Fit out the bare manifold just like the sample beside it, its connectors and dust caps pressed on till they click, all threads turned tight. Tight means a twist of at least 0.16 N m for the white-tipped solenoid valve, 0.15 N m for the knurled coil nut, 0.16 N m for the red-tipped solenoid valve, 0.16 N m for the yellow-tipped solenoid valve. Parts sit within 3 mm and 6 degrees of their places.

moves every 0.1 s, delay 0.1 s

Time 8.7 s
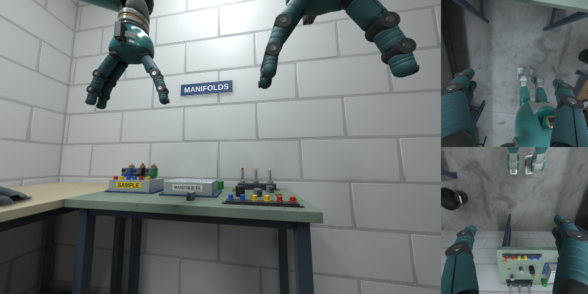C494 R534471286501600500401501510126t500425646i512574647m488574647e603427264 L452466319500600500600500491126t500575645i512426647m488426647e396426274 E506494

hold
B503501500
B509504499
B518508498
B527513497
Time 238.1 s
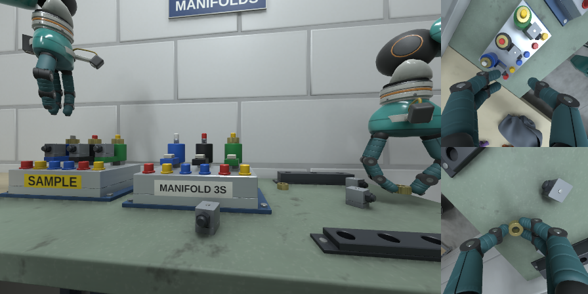C500 R584515312500600500419500558016t500483645i512515646m488517646e627447253 L410476325500600500556500417045t500531645i512469647m488469646e375444265 E506500

R494497501500494500500
R486494503500486500500
R474488505500475500500
R463483506500465500500
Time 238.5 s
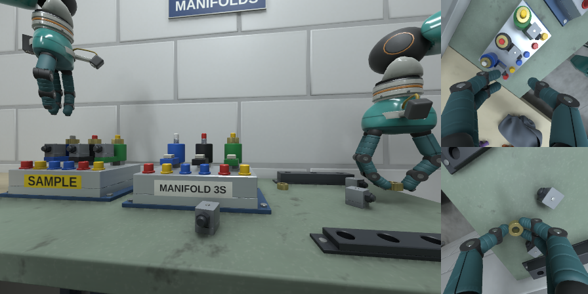C500 R578512314500600500408500540016t500483645i512515646m488517646e625446257 L410476325500600500556500417045t500531645i512469647m488469646e375444265 E506500

R454480507500456499500e477490528
R449478509501452499500
R447476509500450500500t500508497i500493498m500493498
R447476509500449500500t500509497
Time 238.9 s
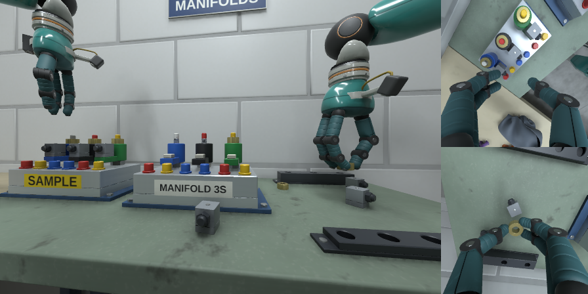C500 R559504317501600500402501480016t500483645i512515646m488517646e616443266 L410476325500600500556500417045t500531645i512469647m488469646e375444265 E506500

R447477509500449500500t500510496i500492497m500492497e463492529
R447477509500450501500t500511496i500491497m500491497e460490526
R447477509500450501500e457493525
R447478508501450500500e455496523
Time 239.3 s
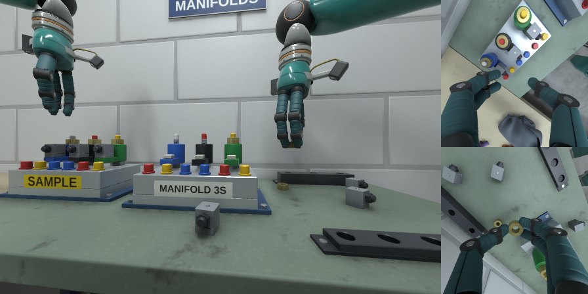C500 R533492322500600499452499412016t500483645i512515646m488517646e595439282 L410476325500600500556500417045t500531645i512469647m488469646e375444265 E506500

R447477508501449500500e452496520
R447476508501449500500e449496517
R447477508501450500500e447496513
R448478508501451501500e446497509
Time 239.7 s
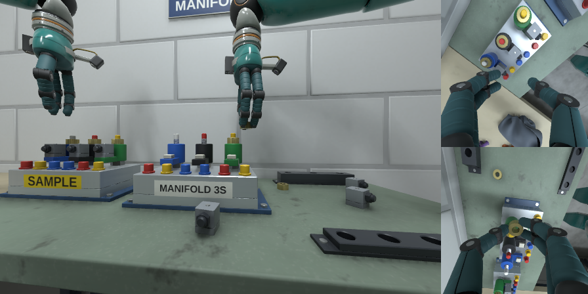C500 R512483325501600500517500401016t500483645i512515646m488517646e578438288 L410476325500600500556500417045t500531645i512469647m488469646e375444265 E506500

R455482507500456501500e451497504
R464488505500465500500
R477503503501477500500
R488517502501488500500
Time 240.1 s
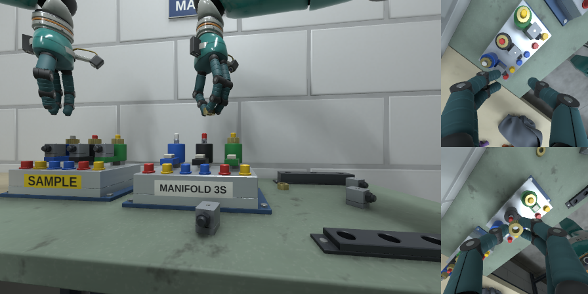C500 R494477328500600499569499428016t500483645i512515646m488517646e557437291 L410476325500600500556500417045t500531645i512469647m488469646e375444265 E506500

R496521502501495501500
R500518501
R501510500
R500503500
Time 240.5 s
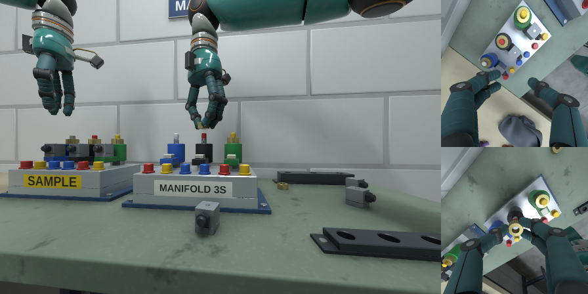C500 R492485328500600500574500433016t500483645i512515646m488517646e556441292 L410476325500600500556500417045t500531645i512469647m488469646e375444265 E506500

hold
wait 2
R501505501498500499500
R501509501497500498500
R500512501498500499500
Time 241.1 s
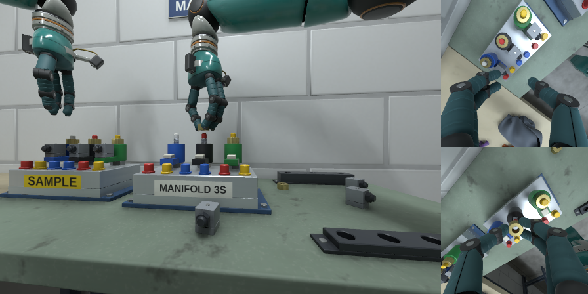C500 R492486328501600499574498433016t500483645i512515646m488517646e555443293 L410476325500600500556500417045t500531645i512469647m488469646e375444265 E506500

R500513501
R500512500e502502501
R500509500
hold
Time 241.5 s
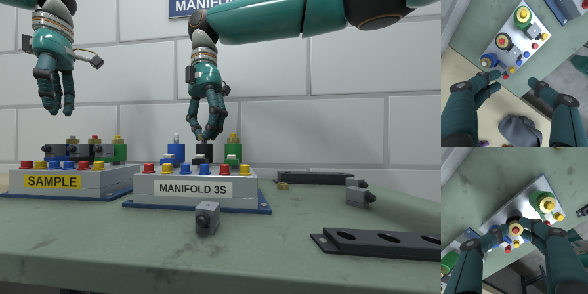C500 R492492328501600498574497433016t500483645i512515646m488517646e555444293 L410476325500600500556500417045t500531645i512469647m488469646e375444265 E506500

hold
hold
R501502500499515500500t500512495i500491497m500490497
R501501501499531500500
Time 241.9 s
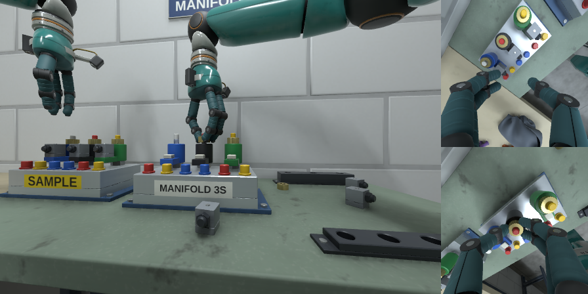C500 R492492328501600497568497427016t500483645i512515646m488517646e555444294 L410476325500600500556500417045t500531645i512469647m488469646e375444265 E506500

R501501501500544500500
R501501500500553500500m500489496e505494498
R502501500499557500500
R502501500499557500500e505491497
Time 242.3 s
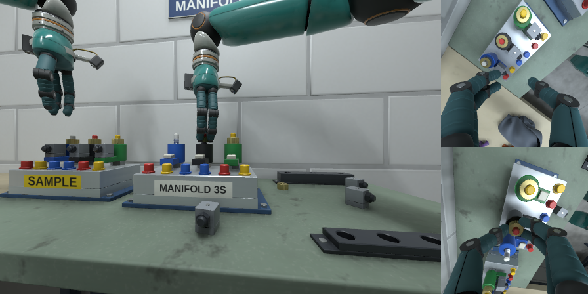C500 R493492328499600497511498401015t500483645i512515646m488517646e557443293 L410476325500600500556500417045t500531645i512469647m488469646e375444265 E506500

R501501500500557500500
R501501500500557500500
R501501500499557500500e503491496
R501501500499557500500
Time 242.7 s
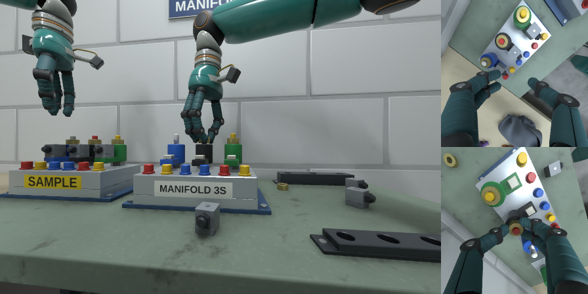C500 R493492328497600499432497426015t500484645i512515646m488517646e559440292 L410476325500600500556500417045t500531645i512469647m488469646e375444265 E506500

R501501500500557500500
R501500500500558500500e499487495
R500500500499558500500
R500501500500557500500
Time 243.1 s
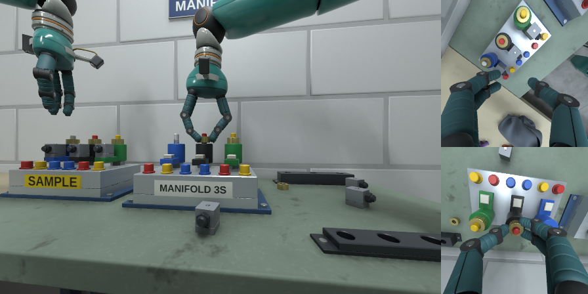C500 R493492328497600501401497515015t500484645i512515646m488517646e559434290 L410476325500600500556500417045t500531645i512469647m488469646e375444265 E506500

R500501500500557500500e495488494
R500500501499557500500
R500500501499557500500e492488494
R500500501500557500500
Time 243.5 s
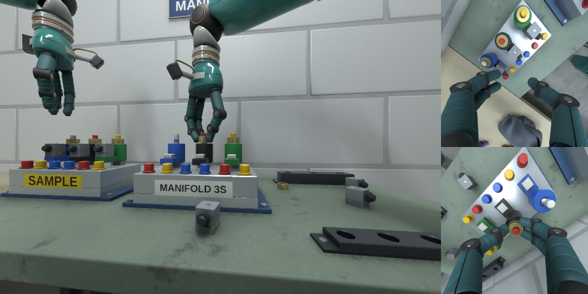C500 R493492327499600502446498584015t500484645i512515646m488517646e556429287 L410476325500600500556500417045t500531645i512469647m488469646e375444265 E506500

R500500501500557500500
R500500501500557500500e488490494
R500500502500557499500
R500500502500558500500
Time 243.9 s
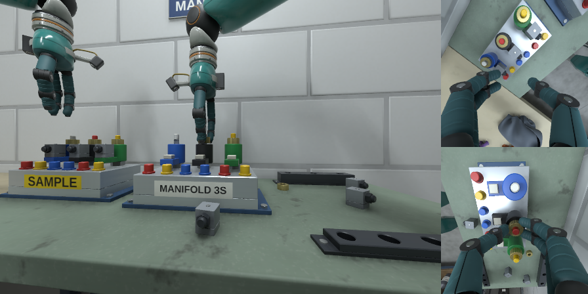C500 R492492327502600502518497598015t500483645i512515646m488517646e553426285 L410476325500600500556500417045t500531645i512469647m488469646e375444265 E506500

R500500502500557500500
R500500502499557500500e496503501
R501500502499557500500
R501500502500556500500t500509497i500493498m500492498e499503502
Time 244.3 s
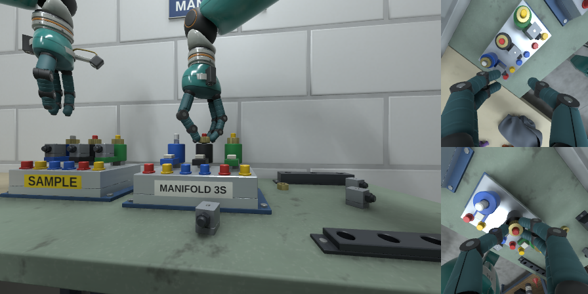C500 R492492328503600500587498550015t500483645i512515646m488517646e550425284 L410476325500600500556500417045t500531645i512469647m488469646e375444265 E506500

R500500501500548500500t500503499i500498499m500498499
R501500501500538500500t500499500i500501500m500501500
R500500501500521500500t500498500i500503500m500502500
R500500500500507500500t500497500i500504500m500503500
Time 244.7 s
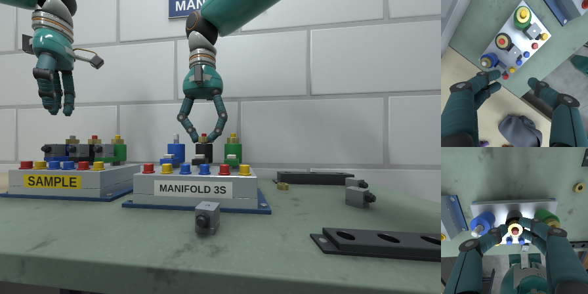C500 R492492328502600498599497486019t500481645i512516646m488518646e549425284 L410476325500600500556500417045t500531645i512469647m488469646e375444265 E506500

R500500500t500496500i500505500m500504500
Rt500496500i500506500m500505500
Rm500503500
R500500500500496500500
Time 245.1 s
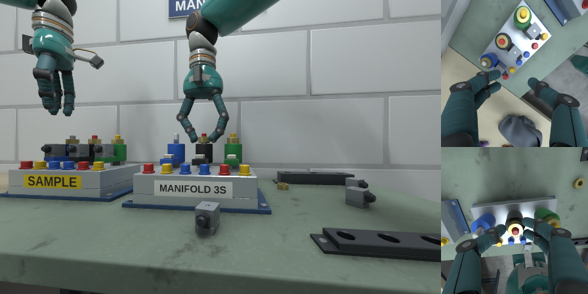C500 R492492328502600498599497485029t500477645i512522646m488523646e549425284 L410476325500600500556500417045t500531645i512469647m488469646e375444265 E506500

R500500499500483500500t500499500
R500500499500468500500
R500500499500455500500e505506504
R500500499500447500500
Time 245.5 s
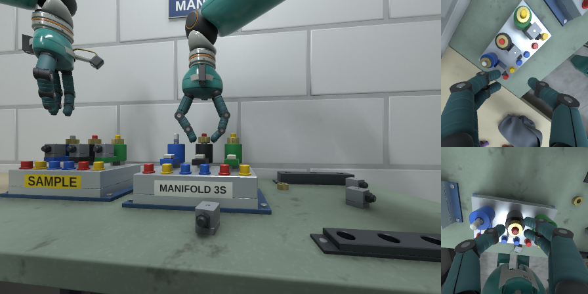C500 R492492328503600499596497529030t500476645i512523646m488523646e551427285 L410476325500600500556500417045t500531645i512469647m488469646e375444265 E506500

R500500498501444500500
R501500499501443500500e509507505
R501500499500443500500
R501500499499442500500e507509505
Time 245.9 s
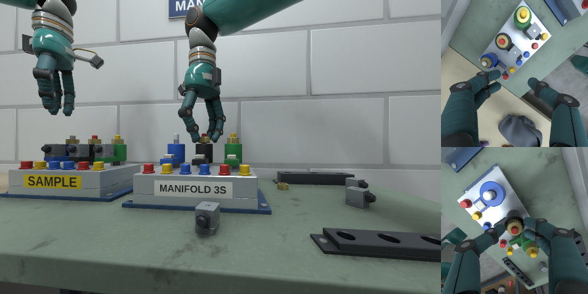C500 R492492328502600502551497586030t500476645i512523646m488523646e554429287 L410476325500600500556500417045t500531645i512469647m488469646e375445265 E506500

R501501499499442500500
R501500500500443500500e507508504
R502500501500443501500
R502500501500443500500e505509504
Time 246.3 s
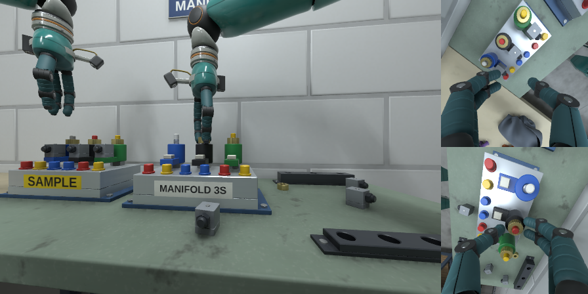C500 R493492327500600502467498594030t500476645i512523646m488523646e557434289 L410476325500600500556500417045t500531645i512469647m488469646e375445265 E506500

R501501500500442500500
R500500500500442500500e502509504
R501500501500443500500
R500500501500443500500e500508503
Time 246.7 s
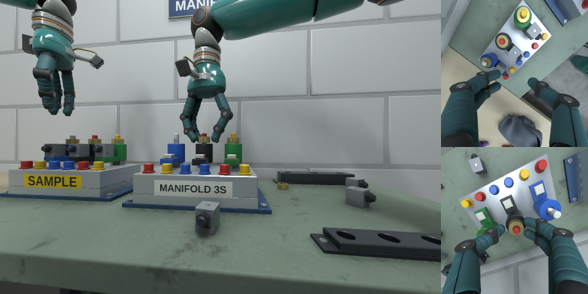C500 R493492328499600501403499525030t500476645i512523646m488523646e559439292 L410476325500600500556500417045t500531645i512469647m488469646e375444265 E506500

R500500501500442499500 Le501497500
R499500501501442499500
R499500501501442500500
R500501501500443500500e498508503
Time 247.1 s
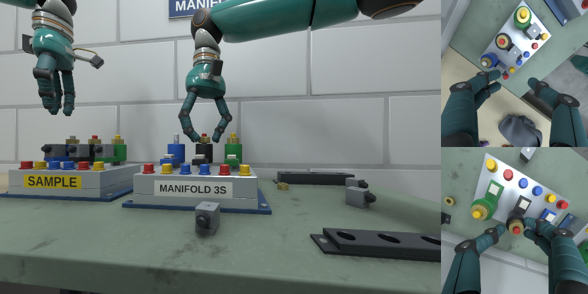C500 R493492328499600500418499442030t500476645i512523646m488523646e558443293 L410476325500600500556500417045t500531645i512469647m488469646e375444265 E506500

R500500501500443500500
R499500501501442500500e497504502
R498500500501442500500
R498500500501443500500
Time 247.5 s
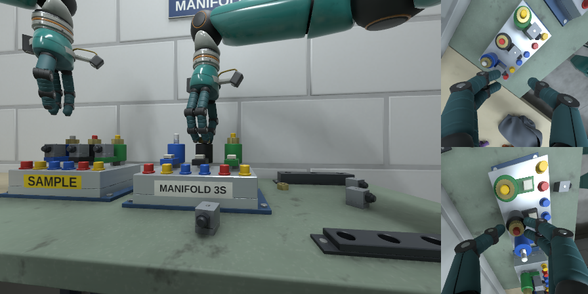C500 R493492328500600500491500400030t500476645i512523646m488523646e557445294 L410476325500600500556500417045t500531645i512469647m488469646e375444265 E506500

R499501500501443500500e499504501
R500500500501444500500t500504500i500495500m500496500
R499499499501452500500
R499500499500463500500t500504500m500496500
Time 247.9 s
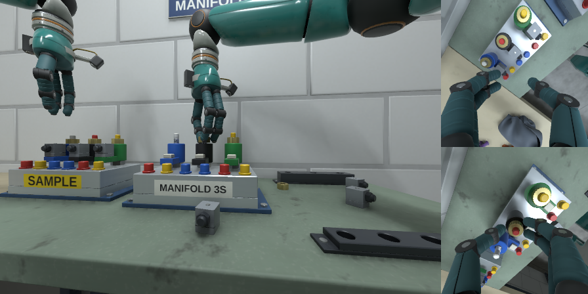C500 R492492328500600500566500425025t500478645i512520646m488521646e557447295 L410476325500600500556500417045t500531645i512469647m488469646e375444265 E506500

R500500500500480500500t500504500i500495500m500496500
Rt500504500i500495500m500496500
Rt500504500i500495500m500496500
R500500500500504500500t500501500i500499500m500499500
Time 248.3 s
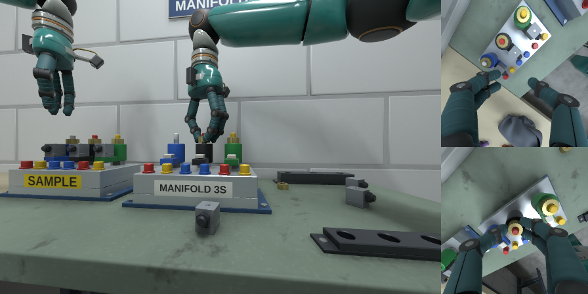C500 R492492328500600500578500438019t500481646i512516647m488518647e557448295 L410476325500600500556500417045t500531645i512469647m488469646e375444265 E506500

R500500500500517500500t500506497i500496498m500496498
R500500500500532500500t500512495i500492497m500492497e501493498
R501500500500545500500t500514494i500490496m500490496
R501500500500553500500t500508497i500494498m500493498
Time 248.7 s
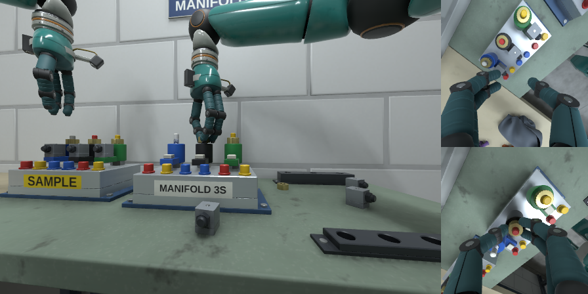C500 R492492328500600500544500410016t500483645i512515646m488517646e557447294 L410476325500600500556500417045t500531645i512469647m488469646e375444265 E506500

R501500500499556500500
R501499501499558500500e500494498
R501499501500558500500
R501500500500558500500e502491497
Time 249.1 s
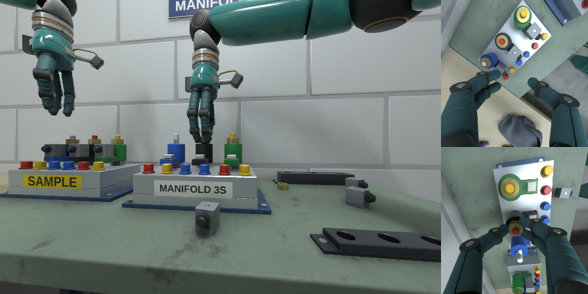C500 R493492328500600500471500404016t500483645i512515646m488518646e557445294 L410476325500600500556500417045t500531645i512469647m488469646e375444265 E506500

R501500500500558500500t500509497i500493497m500491497
R500499500500558500500t500510496i500491497m500490497
R500499501500558500500t500512495i500490496m500489496e500492497
R501499501500557500500
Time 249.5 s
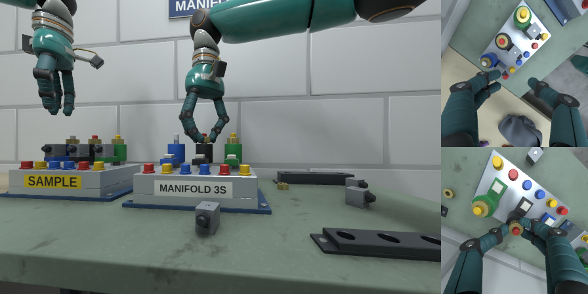C500 R493492328500600500408500461016t500483645i512515646m488517646e558442293 L410476325500600500556500417045t500531645i512469647m488469646e375444265 E506500

R501499501500557500500e500490496
R501499501499558500500
R501499501500558500500
R501499501500558500500e499490496
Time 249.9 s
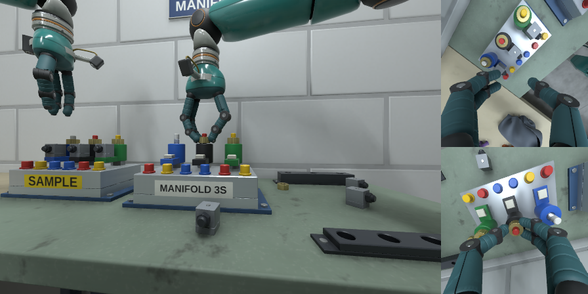C500 R493492327500600500416500554016t500483645i512515646m488517646e558438291 L410476325500600500556500417045t500531645i512469647m488469646e375444265 E506500

R501499501500558500500
R501499501500558500500
R501499501500558500500e497489495
R501499501500558500500
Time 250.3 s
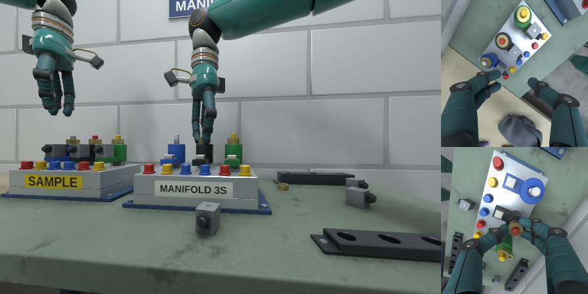C500 R492492327500600500487500599016t500483645i512515646m488517646e556434289 L410476325500600500556500417045t500531645i512469647m488469646e375444265 E506500

R501499501500558500500
R501499501499558500500e495489494
R501499501499558500500
R501499501500557500500
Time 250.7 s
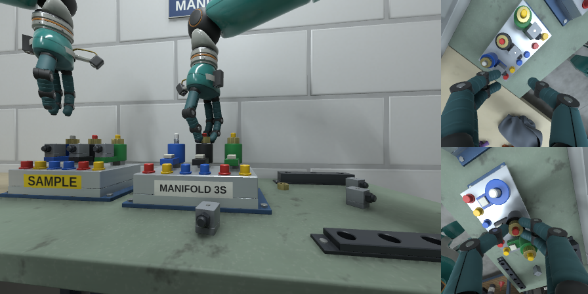C500 R492492328500600500567500574016t500483645i512515646m488517646e554429287 L410476325500600500556500417045t500531645i512469647m488469646e375444265 E506500

R501499501500557500500e494489494
R501499501500556500500t500508497i500494498m500493498
R501499501500548500500t500503499i500498499m500498499
R500499500499536500500t500499500i500501500m500501500e495492494
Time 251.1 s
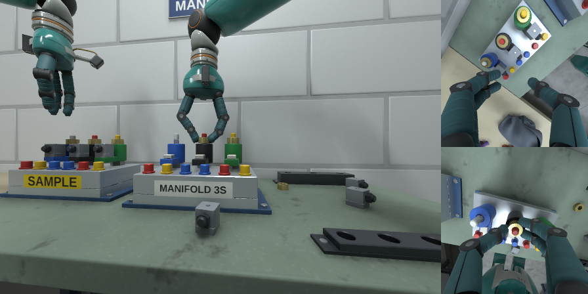C500 R492492328500600500599500510016t500482645i512515646m488517646e553426285 L410476325500600500556500417045t500531645i512469647m488469646e375444265 E506500

R500499500500520500500t500498500i500503500m500502500
Rt500497500i500504500m500503500
R500500500500501500500t500496500i500504500m500504500
Rt500497500i500504500
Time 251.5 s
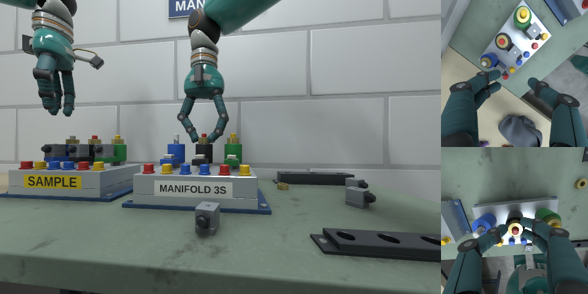C500 R492492328500600500599500485023t500479645i512519646m488520646e551424284 L410476325500600500556500417045t500531645i512469647m488469646e375444265 E506500

Rt500498500i500504500
R500500500500495500500t500498500m500502500
R500500499500481500500i500502500
R500500499500467500500
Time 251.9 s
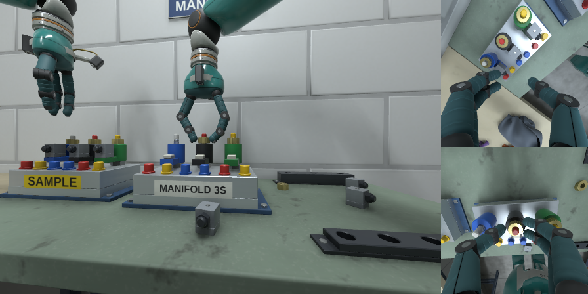C500 R492492328500600500600500491029t500476645i512522646m488523646e551424284 L410476325500600500556500417045t500531645i512469647m488469646e375444265 E506500

R501500499500454500500i500501500e504508506
R501500499500446500500
R500500499501443500500
R501501499501443500500e505508505
